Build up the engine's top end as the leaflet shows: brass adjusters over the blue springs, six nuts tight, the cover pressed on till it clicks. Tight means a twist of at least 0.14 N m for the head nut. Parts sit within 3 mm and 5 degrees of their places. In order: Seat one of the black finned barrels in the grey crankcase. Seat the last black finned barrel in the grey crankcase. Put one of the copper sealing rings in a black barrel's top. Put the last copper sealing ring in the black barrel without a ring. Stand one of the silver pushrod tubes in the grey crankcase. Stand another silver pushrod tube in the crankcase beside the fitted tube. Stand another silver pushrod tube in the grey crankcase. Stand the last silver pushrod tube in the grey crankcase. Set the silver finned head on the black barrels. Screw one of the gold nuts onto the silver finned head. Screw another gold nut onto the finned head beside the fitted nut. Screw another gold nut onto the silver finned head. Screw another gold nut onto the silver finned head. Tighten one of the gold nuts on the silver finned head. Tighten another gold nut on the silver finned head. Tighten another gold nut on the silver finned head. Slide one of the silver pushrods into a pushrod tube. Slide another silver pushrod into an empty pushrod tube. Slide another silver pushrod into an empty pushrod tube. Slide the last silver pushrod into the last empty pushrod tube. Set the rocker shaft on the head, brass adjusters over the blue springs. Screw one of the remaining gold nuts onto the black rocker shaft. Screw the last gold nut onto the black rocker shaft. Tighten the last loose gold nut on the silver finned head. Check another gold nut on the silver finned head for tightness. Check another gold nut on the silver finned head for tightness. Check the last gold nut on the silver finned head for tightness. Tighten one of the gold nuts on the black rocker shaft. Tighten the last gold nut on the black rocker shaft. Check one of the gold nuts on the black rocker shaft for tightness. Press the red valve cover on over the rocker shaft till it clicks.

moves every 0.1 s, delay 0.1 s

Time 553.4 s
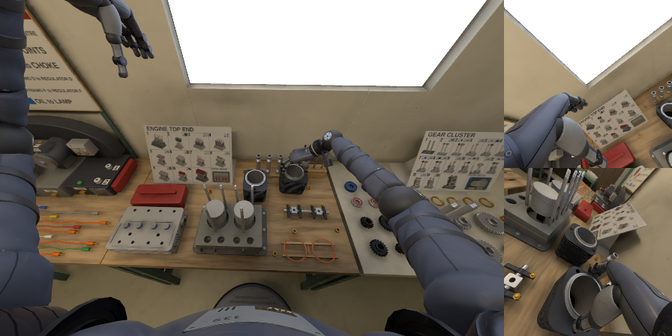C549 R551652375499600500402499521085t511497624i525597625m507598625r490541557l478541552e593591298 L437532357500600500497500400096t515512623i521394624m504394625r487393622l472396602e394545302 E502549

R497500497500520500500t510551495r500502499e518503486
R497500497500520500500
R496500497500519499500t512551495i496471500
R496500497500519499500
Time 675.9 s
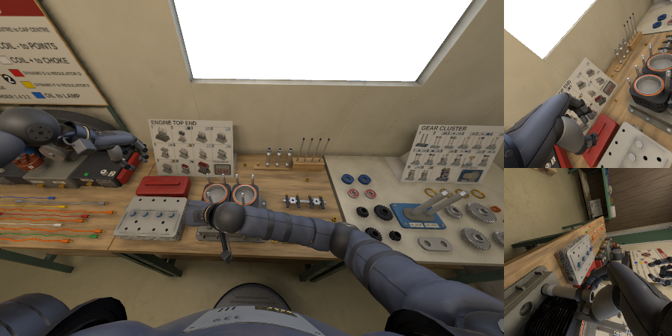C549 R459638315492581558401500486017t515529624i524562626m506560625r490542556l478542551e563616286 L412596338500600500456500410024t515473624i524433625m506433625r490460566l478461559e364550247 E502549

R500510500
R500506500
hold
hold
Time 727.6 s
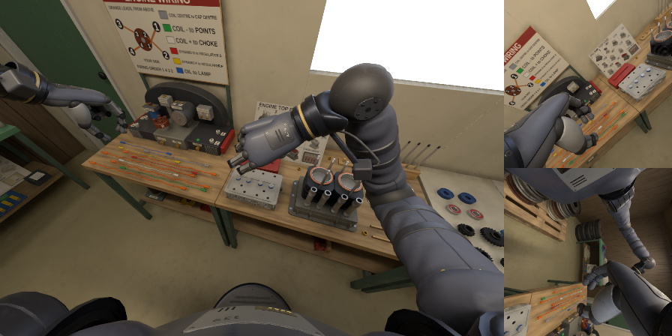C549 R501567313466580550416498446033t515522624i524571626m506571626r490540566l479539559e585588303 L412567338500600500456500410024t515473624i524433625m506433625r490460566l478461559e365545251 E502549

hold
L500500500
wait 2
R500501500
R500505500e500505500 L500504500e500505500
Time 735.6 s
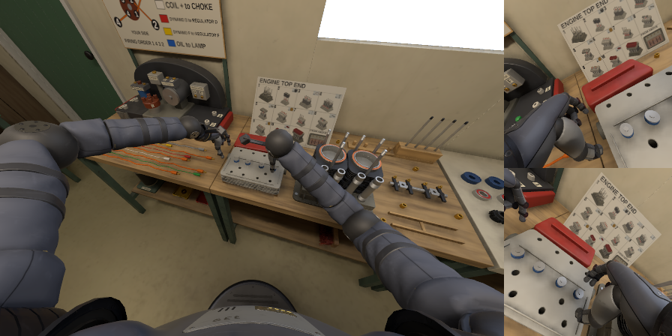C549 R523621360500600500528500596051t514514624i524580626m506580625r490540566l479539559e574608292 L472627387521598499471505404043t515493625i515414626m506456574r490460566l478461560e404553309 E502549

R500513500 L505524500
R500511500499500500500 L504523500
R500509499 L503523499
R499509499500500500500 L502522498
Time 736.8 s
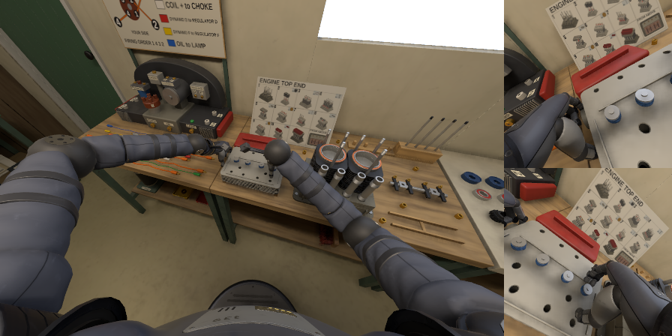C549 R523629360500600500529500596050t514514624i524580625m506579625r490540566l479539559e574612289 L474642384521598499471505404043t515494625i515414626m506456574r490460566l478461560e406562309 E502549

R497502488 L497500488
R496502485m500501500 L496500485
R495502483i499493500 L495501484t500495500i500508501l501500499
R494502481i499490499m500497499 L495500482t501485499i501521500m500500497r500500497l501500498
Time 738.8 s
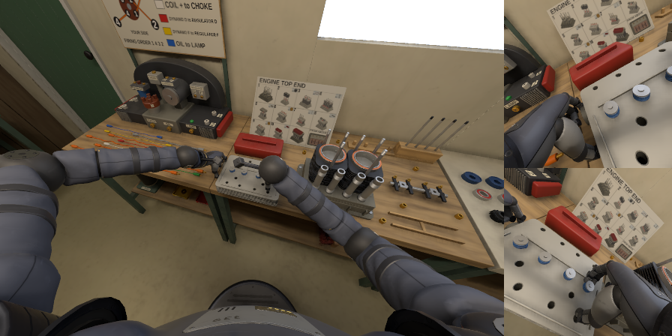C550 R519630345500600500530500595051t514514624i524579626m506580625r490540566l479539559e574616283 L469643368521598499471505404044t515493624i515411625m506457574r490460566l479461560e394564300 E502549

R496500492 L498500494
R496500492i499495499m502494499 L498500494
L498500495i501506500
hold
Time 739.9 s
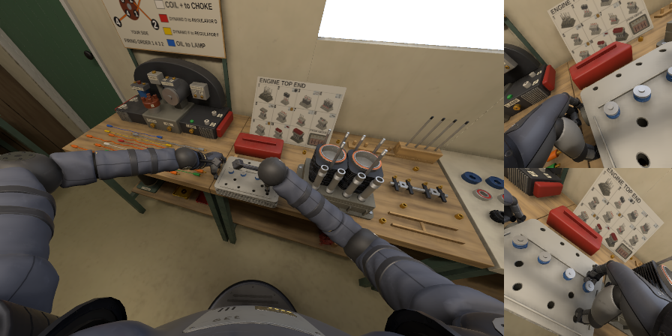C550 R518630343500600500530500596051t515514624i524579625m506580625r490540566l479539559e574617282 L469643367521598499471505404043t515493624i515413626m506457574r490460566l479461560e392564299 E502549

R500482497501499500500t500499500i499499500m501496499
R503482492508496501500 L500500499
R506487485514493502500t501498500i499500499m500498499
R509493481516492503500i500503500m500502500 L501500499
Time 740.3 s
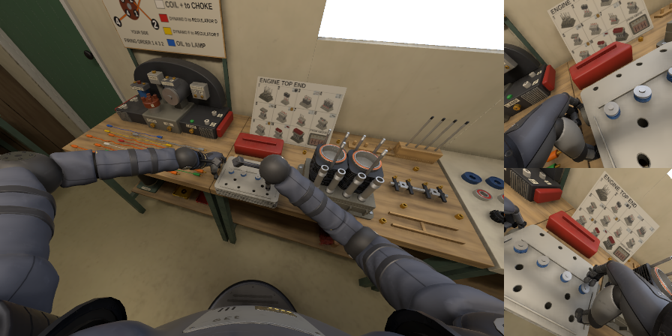C550 R519625342499600504527496596049t514513624i523579625m507577625r490540566l479539559e576616282 L469643367521598499471505404043t515493624i515414626m506457574r490460566l479461560e393564299 E502549

R510496482516491503500t500498500i501504500m499506501 L501500500500499500500
R509498482517491503500 Li501504499
R509498482517492503500t500498500i501503500m499504500e538498469 L501500500i501503499
R509498482516492503500i500502500m500502500e538494469 Li501501499
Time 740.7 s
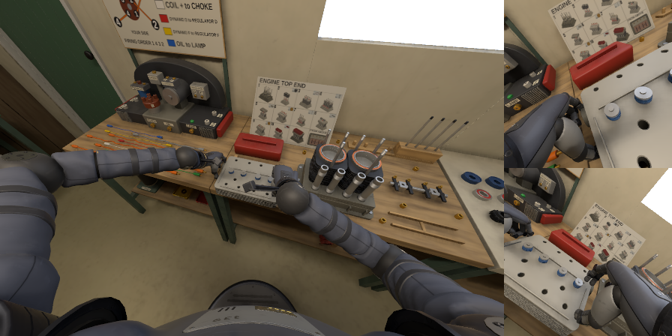C549 R522623336493596528516473595055t515511624i524582625m506582625r490540566l479539559e590618270 L469642367521598499472505404042t515493624i515416626m506457574r490460566l479461560e393564300 E502549

R510498482516492503500t500498500i500502500m500502500e537492466 Li500501500
R510498482517491503500e536489464 Li500500501
R509499483517491503500t500498500i500501500m500502500e534486465 L500499501e501497502
R508500485517492503500i500501500m500501500e531485466 Li500499500
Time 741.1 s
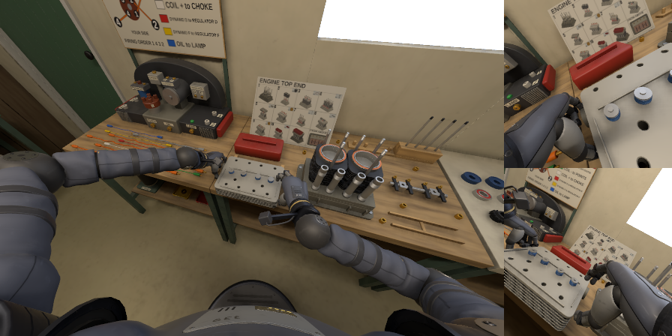C549 R526622329484585550506451587060t515509624i524584625m506584625r490540566l479539559e606615256 L470643368521598499472505404042t515493624i515415625m506457574r490460566l479461560e393564300 E502549

R508502488517492503500i500501500m500501500 L501500502
R508505490517492503500t500499500 Li500498500
R508507492517492503500i500501500m500501500 L501500501
R507508494517491503500
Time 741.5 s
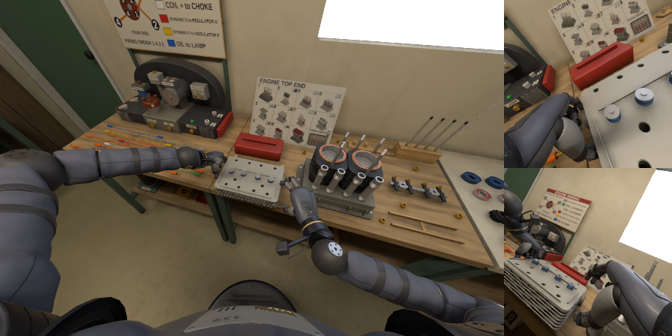C549 R529621324475572565499433574062t515508624i524585625m506586625r490540566l479539559e617608243 L470643368521598499472505404042t515493624i515415625m506457574r490460566l479461560e394563301 E502549

R506509497517491503500 L500499501
R505512499517492503500e505495495 L500499502
R504514501516492503500t500499500 L501500502
R504515504517491503500
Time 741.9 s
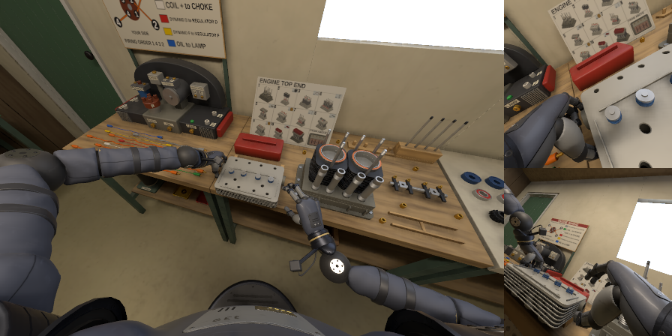C549 R532625322462550578494415552063t515508624i524586625m506586625r490540566l479539559e621605236 L470642369521598499472505404043t515493624i515413626m506457574r490460566l479461560e394563301 E502549

R504516506517491503500 L500500501
R503517507517491503500 L500500501500499500500
R502517508517491503500 L501500501
R500517510515492503500 L501500501
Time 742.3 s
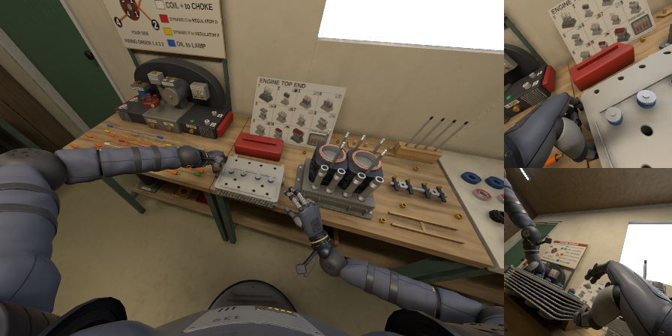C549 R533632325450528582492404528064t515507624i524586625m506586625r490540566l479539559e619606241 L470642369521598499473505404043t515493624i515413626m506457574r490460566l479461560e395563301 E502549

R497516513513493502500
R492511517508496501500 L501499501
R488507519
R489504517500500500500 L501500501
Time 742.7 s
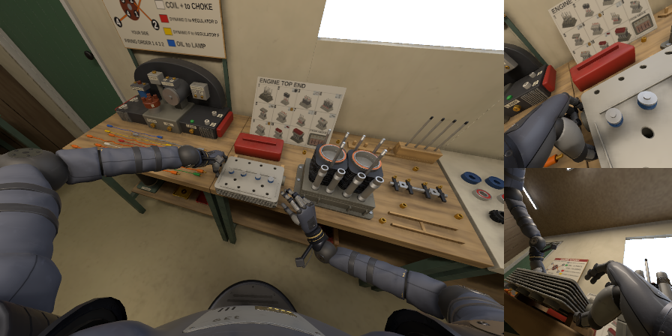C549 R531637330441511580493401508064t515507624i524586625m506586625r490540566l479539559e612612250 L470642370521598499473505404043t515493624i515413626m506457574r490460566l479461560e395563301 E502549

R491502514 L501500501
R491502512
R492502511 L501499501
R495501507
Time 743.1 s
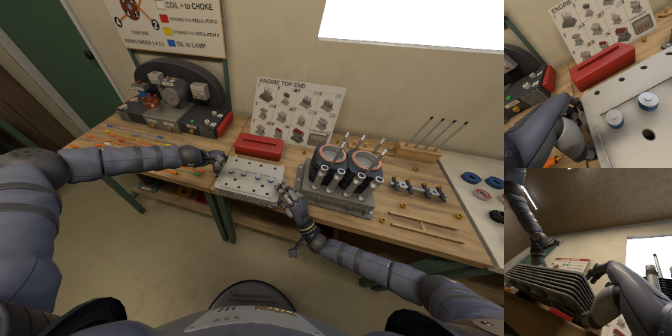C549 R527639337441511580493401508063t515508625i524586625m506586625r490540566l479539559e607615255 L471642370521598499473505404043t514493624i515413626m506457574r490460566l479461560e395564302 E502549

Li499500500
L500500500
Rt500503500i500495500m500496500 Lt501495501i500503500
Rt500504500m500495500 Lt501495500i501504500
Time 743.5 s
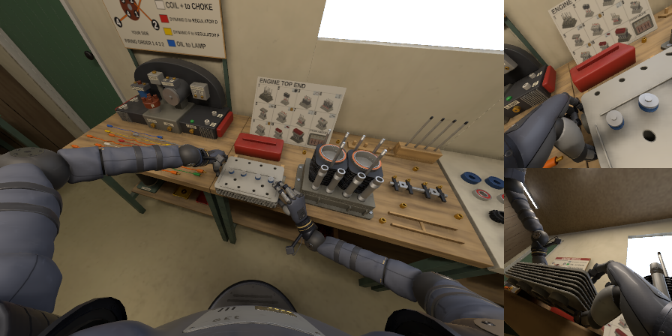C549 R525639339441511580493401509062t515509625i524586625m506586625r490540566l479539559e606615256 L471642370521598499473505404043t514493624i514414626m506457574r490460566l479461560e395563302 E502549

Rt500504500i500495500m500495500 Li501504500
Rt500504500i500495500m500495500 Lt501497500i500504500
Rt499504500i500495500m500495500 Lt501497500i500505500
Rt499504500i500495500m500495500 Lt501496500i500505500
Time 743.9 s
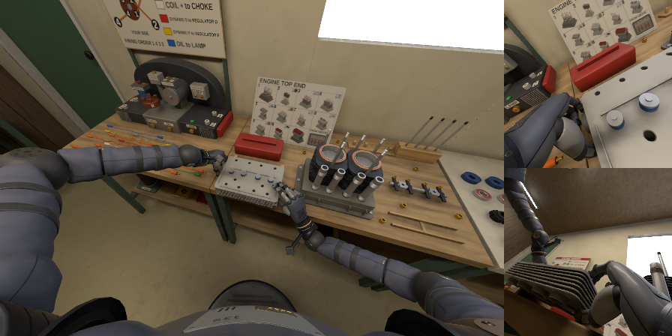C549 R525639339441511580493401509051t516513625i524579625m506579625r490540566l479539559e606615256 L471642370521598499473505404035t515488624i515419626m506457574r490460566l479461560e395563302 E502549

Rt499504500i500495500m501500500 Li500505500
Rt499499500i500495500m500501500 Lt501496500i500505500
Ri500495500 Lt500496500i500505500
Rt500508499i500497500m500496499 Lt500496500i500505500
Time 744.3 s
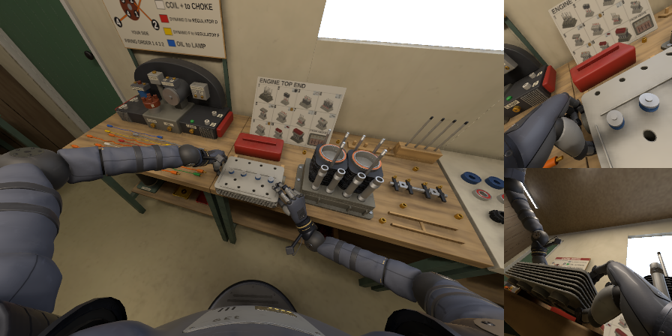C549 R525639339441511580493401509047t516514625i524573625m506579625r490540566l479539559e606615256 L471642370521598499473505404028t515484624i515425626m506457574r490460566l479461560e395563302 E502549

Rt501527494i499489497m500487496r500501498l500501498 Lt501496500i500506500
Rt503543486i498481494m499480493r500500497l500500497 Lt501496500i500501500
R500500500t504546483i497478493m499478493r500500497l501500497 Lt501496500
Rt504546483i497476493m499477493r500500497l501501497 Lt500496500
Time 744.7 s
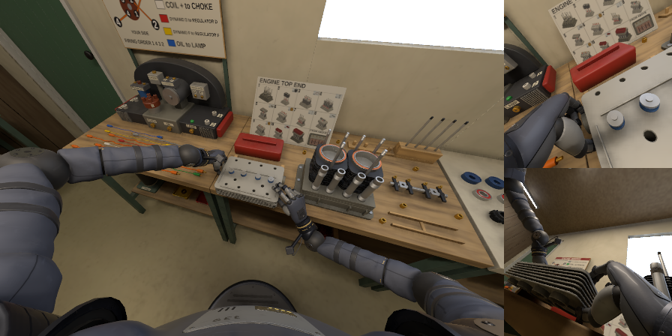C549 R525639338441511580493401509042t516517624i524572625m507577625r490540564l479539557e606615256 L471642370521598499473505404023t515480624i515428626m506457574r490460566l479461560e396563302 E502549

Rr500500497l501501498 Lt500496500
Rt505545482r500500497l500500498 Lt500496500
Rr500500497l500500498 Lt501496500
Lt501496500
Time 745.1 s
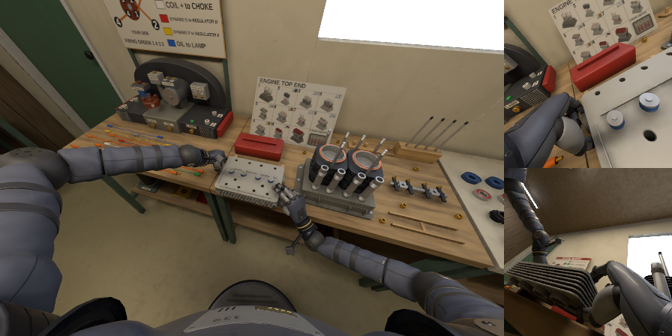C549 R525639338441511580493401509040t515518624i523573625m508574625r490540560l479540554e606615256 L471642370521598499473505404018t515476624i515427626m506457574r490460566l479461560e396563302 E502549

Rr500501498l500501498 Lt500496500
Lt500496500
Lt500496500
Rt506545482r499501498l500501499 Lt501495499i501508499
Lt502484495i502519495m500500497r500500498l500500498
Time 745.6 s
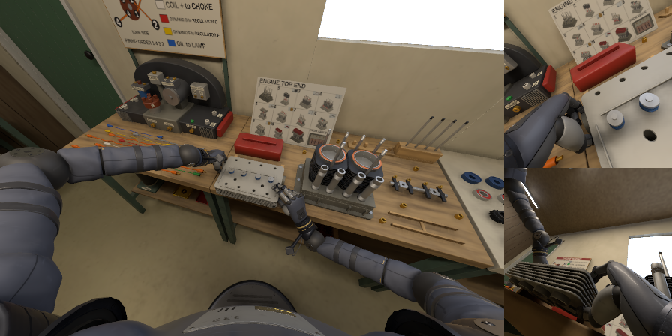C549 R525639338441511580493401509040t515518624i523573625m508575626r490541558l479541552e606615256 L471642370521598499473505404014t515471625i515427626m506457574r490460566l479461560e396563302 E502549

Lt503480493i503523494r500500497l501500497
Rm497479491r500502499 Lt502481493m500500497
Lt502481494m500500497r500500497l501499497
Lm500500497r500500497
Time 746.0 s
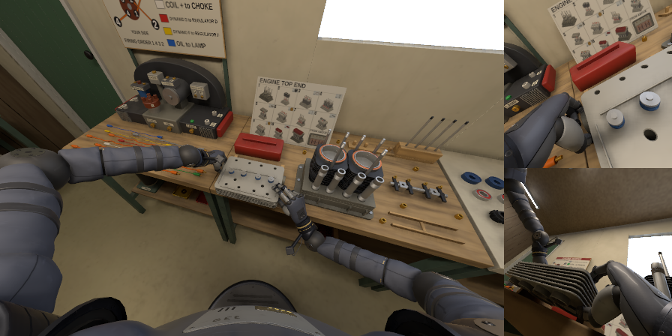C549 R525639338441511580493401509040t515518624i523573625m507575626r490543556l478541551e606615256 L471643370521598499473505404009t515468623i516432625m506456571r490460563l479461557e396564302 E502549

Lt502480493i502522493m500500497l500500498
Lt503475490i503526490m500500497r500500497l500500498
Lt503476491i504525491m500500497l500500498
Lt502482494i503519495m500500497r499499497l500499498
R502498500 Lt503476490i503525491m500500497l500499498
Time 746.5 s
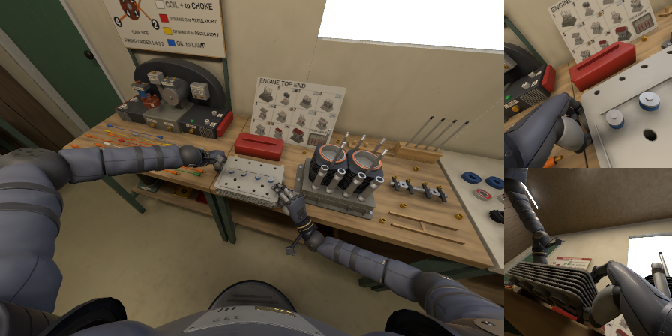C549 R525639338441512580492401509041t515518624i523573625m507575626r490543556l478541551e606615256 L471643370521598499473505404008t515468623i515433625m507456566r491460559l479460553e396564302 E502549

R502492500 L501491499t504471488i504529489m500499498
R502485500 L500487500t505467485i506533486r500499499l500499499
R502479500 L501482500t505464482i506537483m500499499r500498499
R501475500t507549482i499480494m499484493 L501480498t505460478i505540479
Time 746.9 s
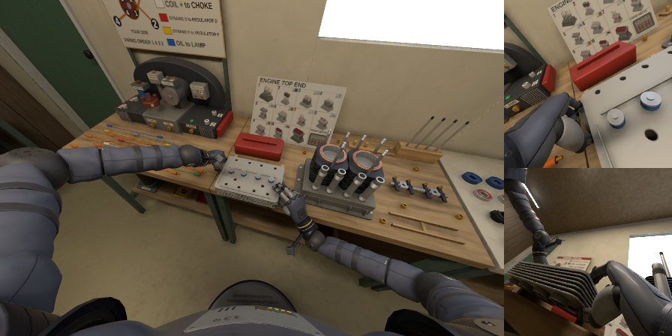C550 R525638338441513580492401510041t515515624i523570625m506572625r490543556l478541551e607614255 L471642370521598499473505404008t516468624i518433625m507456563r490459557l478459551e395563301 E502549

R500473499t504550482i499481494m499484493 L500480498t505461479
R500473498 L499478497i506535482
R500480498 L500483497i505528487
hold
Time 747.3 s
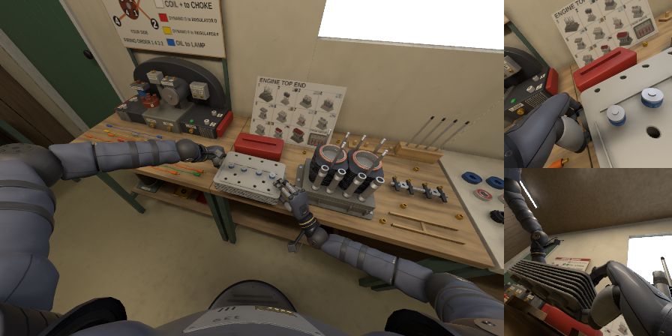C550 R525632338441513580492401510041t517512624i523568624m506569624r490543556l478541551e610612254 L471637370521598499473505404000t514463622i517441622m507455563r490457556l478458551e394560300 E502549

Lt510479489i505523487
L502504495t510481490
Lt510480489
L498506497t506514509i497483510m500502512r500502510l501503508
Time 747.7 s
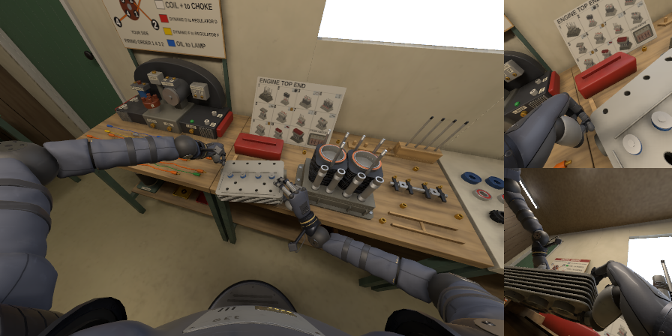C549 R525629338441512580492401510040t509511624i523564624m506568624r490543556l478541551e611611255 L471633371522598500473506404000t509445615i519460615m507455563r490457556l478458551e394559301 E502549

Lt506516509i496481511
R500496498500500500500 L500499499500500500500i496482511
R500497499 Lt506509504i497486508l500500502
Li498489506
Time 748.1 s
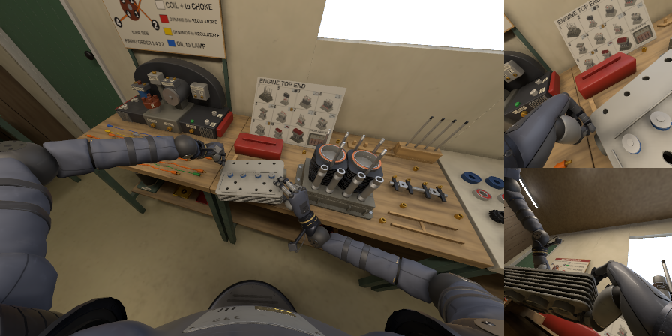C549 R525629339441513580492401510040t509511624i523564624m506568624r490543556l478541551e611611255 L471633371522598500473506404000t509450620i519460618m507457573r490460565l479461558e394559301 E502549

Lt507507504i499490505
L498505497t507493497i501502499m500500498r500500499l500499499
Lt508480489i504514491m500500497r500500498l501500498
L497504497t507486492i503511493r500500498
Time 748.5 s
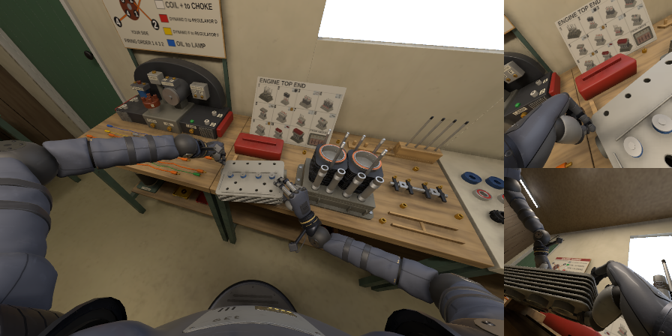C549 R526629338441514580491401511040t509511624i523564624m506567624r490543556l478541551e611611255 L471632371522597500473507404000t509450621i519459621m507457574r490459566l479461559e394558301 E502549

L494500498t505500500i502498501m500501500r500500499l501500500
L492497498t504517505i499480506m500501501r500500502l500500501
L493495498t504516505i500480507m500500502
L494496498t503520505i499478506l500500501
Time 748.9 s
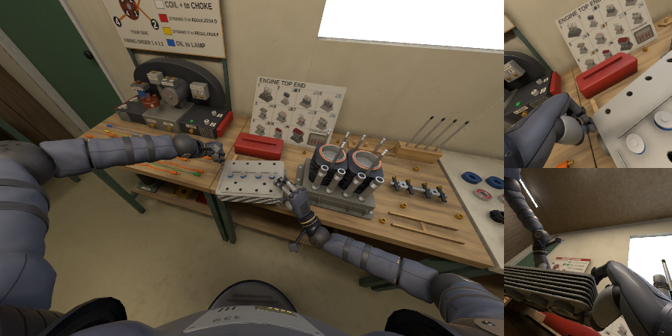C550 R526629338441514580491401511040t509511624i523564624m506567624r490543556l478541551e611611254 L469632371522598500473506404000t510450619i520459620m506457573r490460565l479461558e393558300 E502549

L495497497500499499500t503511503i500488503l500500501
L496497496t501510501i499491501
L497498496500499498500t501502500i499498500
L498498496500498498500t501508500i498494500
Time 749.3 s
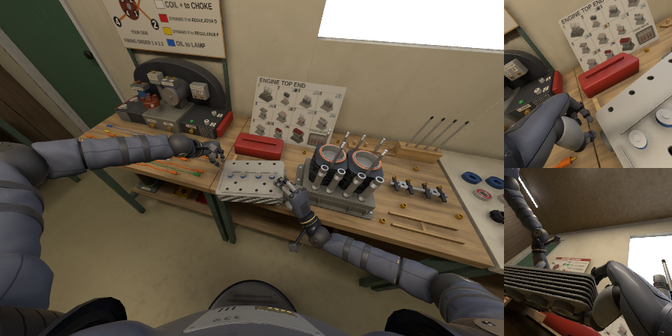C550 R526629338441514580491401511040t509511624i523564624m506568624r490543556l478541551e611611254 L468631370523597500474506404006t512468624i519437626m506456574r490459566l479461560e391557298 E502549

L498499494500498498500t501501500i498500499
L499500494500498498500t501508500i498493499
L499500494499498498500t501502500i498498500
L498499494499498498500t501508500i499492500
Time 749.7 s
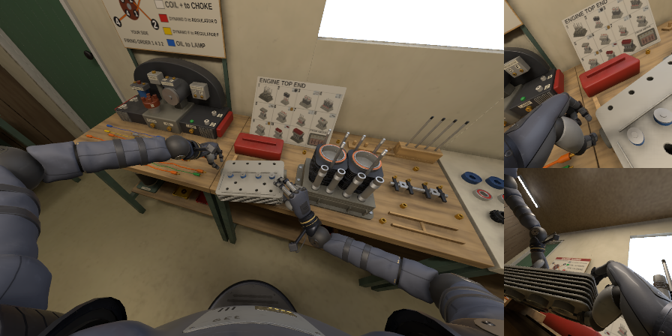C550 R526629338441514580491401511040t509511624i523564624m506567624r490543556l478541551e611611254 L467631369526597500477507403014t514474624i517433625m506456574r490459566l479461560e389558297 E502549

L498499494500498498500t501502500i499498500
L499500494500498497500t500507500i499493500
L499500494500498497500t500502500i499498500
L498500494500498498500t501508500i500493500
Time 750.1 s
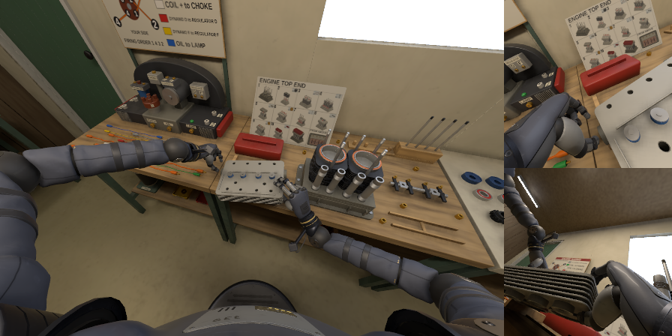C550 R526629338441514580491401511040t509511624i523564624m506568624r490543556l478541551e611611254 L467631367529596500480506402023t515480624i515426625m506456574r490459566l479461560e387560295 E502549

L498499495500498498500t501502500i500499500
L499499495499498498500t500507500i500493500
L499500494499498498500t500501500i500499500
L499500494500498498500t500508500i500492500
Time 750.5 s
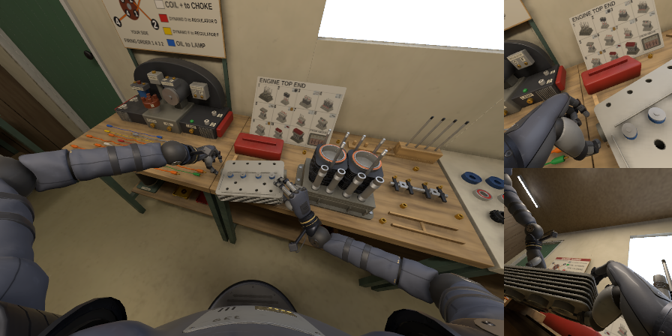C550 R526629338441514580491401511040t509511624i523564624m506567624r490543556l478541551e611611254 L466631365532595500483506402032t515485624i515421625m506456574r490459566l479461560e386561293 E502549

L498500494500498498500
L499499495t500505500
Li500499500
hold
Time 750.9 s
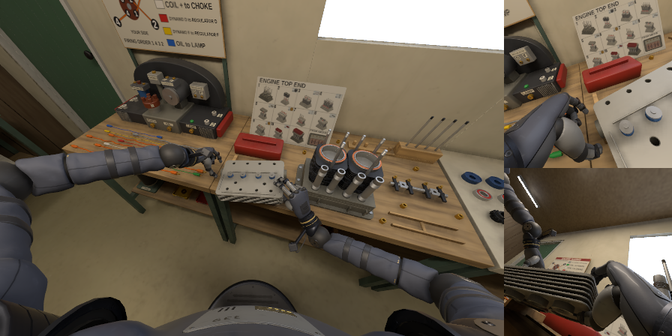C550 R526629338441514580491401511040t509511624i523564624m506567624r490543556l478541551e611611254 L466631363534594501486506401042t515493624i515414625m506456574r490459566l479461560e385562292 E502549

hold
hold
L499499499
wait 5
L499498497
hold
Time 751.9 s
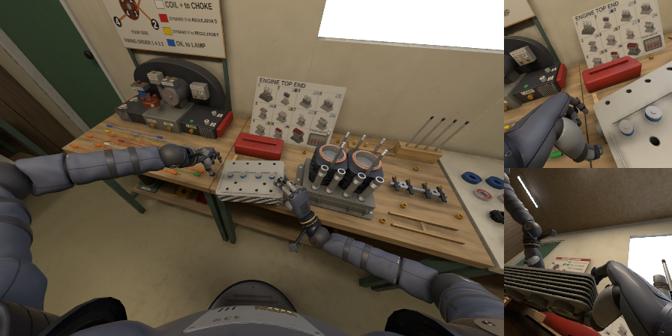C550 R526629338441514580491401511040t509511624i523564624m506567624r490543556l478541551e611611254 L466631363534594501486506401043t515493624i515414626m506456574r490459566l479461560e385562292 E502549

hold
hold
L504505498500500499500
L507511498500499499500
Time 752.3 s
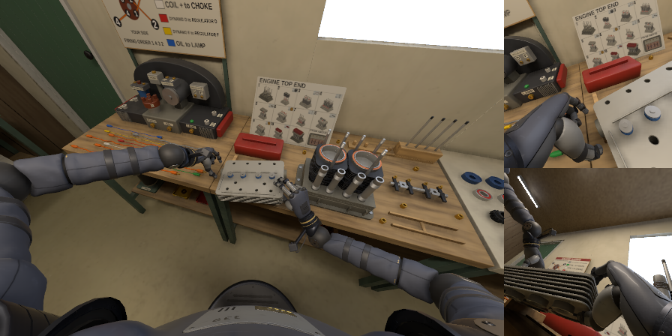C550 R526629338441514580491401511040t509511624i523564624m506568624r490543556l478541551e611611254 L466631363534594501486506401043t515493624i515414626m506456574r490459566l479461560e384562291 E502549

L507514498
L505513498
L504514498e505508503
L505513498e505507503
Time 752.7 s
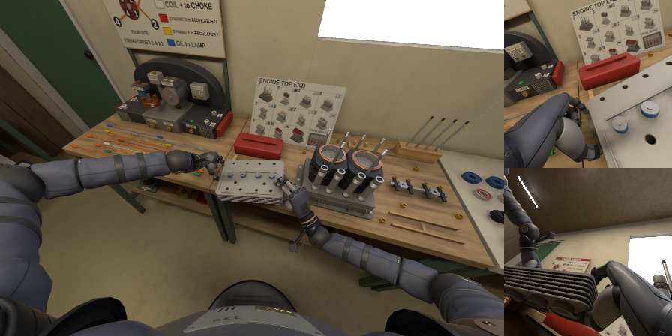C550 R525629338441514580491401511040t509511624i523564624m506567624r490543556l478541551e611611254 L469637362535594501487506401043t515493624i515414626m506456574r490459566l479461560e386566293 E502549

L505511498e505507503
L504508498e503505502
hold
hold
